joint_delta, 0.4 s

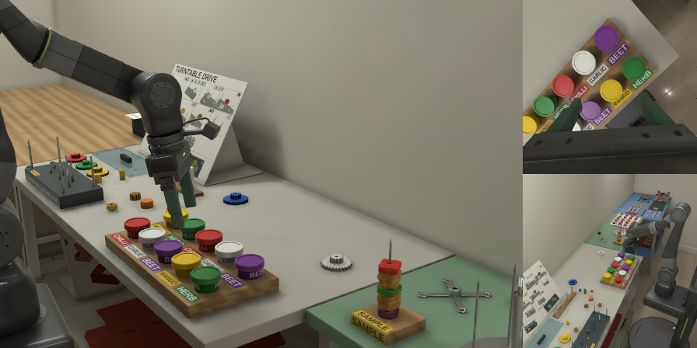R joints 1 8 111 -6 53 35, 397 -93 155, 14 -9 -99, -55 -83 0, 91. Torso joints 433. Base. Camera -24 -1276 629, 42 85 -31, 89 -45 -2

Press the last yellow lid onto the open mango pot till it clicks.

R505486393551671322500 B500500500
